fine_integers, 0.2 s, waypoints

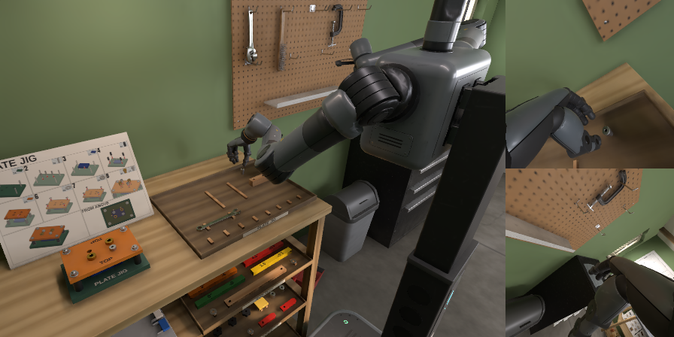R 475 -470 352, -5 -36 -93, 49 -82 29, 96, tips 17 -13 122, 29 106 123, 6 107 125, -18 107 121. L 659 80 73, -1 0 -100, -99 -16 1, 29, tips 17 -24 123, 26 -70 125, 6 -69 124, -13 -40 67. Base. Camera -226 828 687, 64 -59 -49, -67 -74 1
47538,-47005,35162,27026,6975,-2067,9600,1686,-1275,12192,2906,10601,12348,560,10704,12460,-1797,10684,12107,65926,7977,7322,23950,-20296,-137,2945,1706,-2359,12311,2559,-6982,12504,560,-6927,12433,-1310,-4025,6668,0,0,0

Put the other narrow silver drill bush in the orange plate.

47518,-46979,35180,27026,6975,-2070,9600,1682,-1267,12195,2905,10593,12351,560,10697,12462,-1797,10676,12109,66140,6773,6108,23529,-20763,-63,2940,1713,-2436,12322,2565,-7015,12519,560,-6882,12446,-1313,-4041,6726,0,1,3
